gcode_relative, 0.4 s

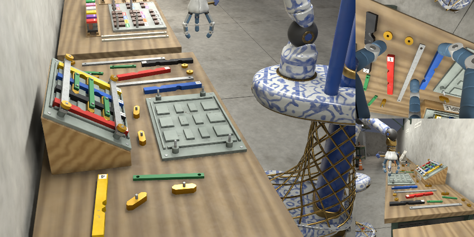R 476 -64 189, -2 1 -100, -24 97 1, 84, tips 0 -56 147, 41 24 147, -41 24 147. Base. Camera 202 1645 784, 18 -84 -51, -98 -21 0

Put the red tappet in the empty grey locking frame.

G91 G1 X81.1 Y30.3 Z-51.3 A0.0 B-0.2 C7.7 S73.3
M100 (thumb) 0.0 3.2 0.1
M100 (index) 0.0 0.5 0.1
M100 (middle) 0.0 0.5 0.1
